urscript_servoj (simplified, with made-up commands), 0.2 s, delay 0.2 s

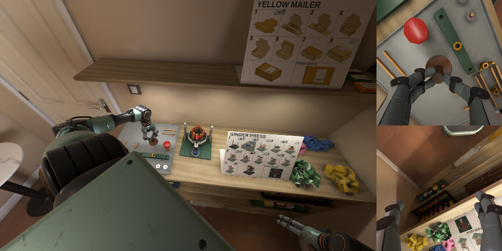R joints -8 10 119 9 -96 -85, 421 -269 1036, 25 0 -97, 0 100 0, 126, tips 0 -75 146, 12 74 147, -12 74 147. L joints -18 64 82 67 -68 -8, 342 593 992, 0 0 -100, -100 1 0, 12, tips 0 15 145, 12 -14 146, -12 -14 146. Torso joints 945. Base. Head 41 48. Camera 112 54 1705, 50 44 -74, 66 -75 0
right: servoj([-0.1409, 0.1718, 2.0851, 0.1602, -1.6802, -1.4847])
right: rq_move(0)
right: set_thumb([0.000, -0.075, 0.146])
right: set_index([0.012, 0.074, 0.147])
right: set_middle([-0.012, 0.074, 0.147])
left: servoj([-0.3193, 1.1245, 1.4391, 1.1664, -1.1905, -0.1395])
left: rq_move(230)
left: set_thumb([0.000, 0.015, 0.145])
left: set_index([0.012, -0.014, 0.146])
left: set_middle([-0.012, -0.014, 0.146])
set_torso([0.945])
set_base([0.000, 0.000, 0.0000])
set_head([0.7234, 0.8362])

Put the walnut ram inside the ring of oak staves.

left: servoj([-0.1950, 1.0552, 1.7003, 1.0365, -1.4320, 0.1688])
left: rq_move(254)
left: set_thumb([0.000, 0.004, 0.141])
left: set_index([0.012, -0.005, 0.143])
left: set_middle([-0.012, -0.008, 0.144])
set_base([0.000, 0.000, -0.0001])
set_head([0.7212, 0.8366])
